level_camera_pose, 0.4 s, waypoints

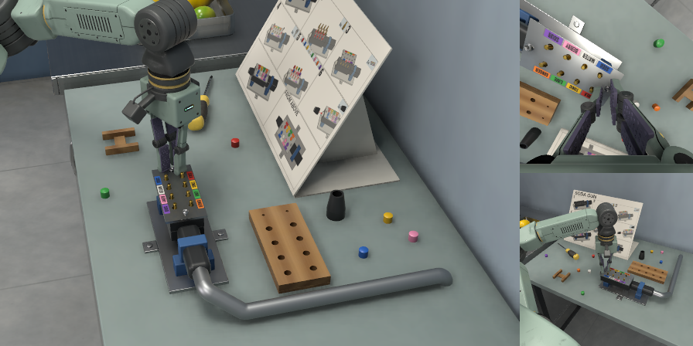R -135 818 1133, 0 100 0, -71 0 71, 12. Camera 905, 0 60 80, 100 0 0
R466704533500600500429500571012

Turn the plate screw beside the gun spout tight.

R465704534499600500401499484000
